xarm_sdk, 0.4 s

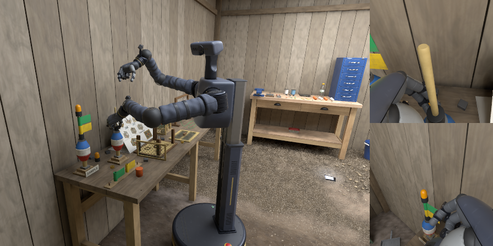R 539 -55 1295, 5 64 -77, 100 -8 0, 33, tips 15 14 124, 15 79 125, 7 44 74, -10 40 66, -21 39 60. L 619 -89 995, -2 -49 -87, -100 4 0, 19, tips 15 -28 124, 24 -62 125, 7 -62 125, -10 -40 61, -21 -40 55. Base. Camera 376 1264 1428, -14 -95 -29, -99 14 2
right.set_servo_cartesian([539.0, -55.0, 1295.4, -179.7, -40.1, 85.0])
right.set_gripper_position(292)
right.move_thumb(14.9, 13.6, 124.1)
right.move_index(15.3, 79.2, 125.4)
right.move_middle(6.5, 43.8, 74.2)
right.move_ring(-9.7, 40.1, 66.2)
right.move_little(-21.1, 38.8, 59.7)
left.set_servo_cartesian([618.9, -89.0, 995.4, 179.8, -29.3, -91.9])
left.set_gripper_position(166)
left.move_thumb(15.2, -28.3, 124.0)
left.move_index(24.5, -62.0, 125.3)
left.move_middle(6.6, -62.0, 124.9)
left.move_ring(-10.0, -40.0, 61.2)
left.move_little(-20.9, -39.9, 55.3)
base.move(0.0, 0.0, 0.0)

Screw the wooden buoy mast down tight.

right.set_servo_cartesian([539.4, -55.7, 1295.2, -179.7, -40.1, 84.9])
right.move_thumb(14.3, 14.2, 124.1)
right.move_index(15.3, 79.4, 125.4)
right.move_middle(6.5, 43.9, 74.0)
right.move_ring(-9.7, 40.1, 65.9)
right.move_little(-20.9, 38.8, 59.7)
left.set_servo_cartesian([621.1, -89.3, 994.0, 179.7, -29.5, -121.0])
left.set_gripper_position(33)
left.move_thumb(18.6, -63.2, 108.9)
left.move_index(20.8, -42.5, 118.3)
left.move_middle(5.7, -45.0, 116.8)
left.move_ring(-9.9, -41.0, 56.7)
left.move_little(-21.4, -41.0, 52.1)
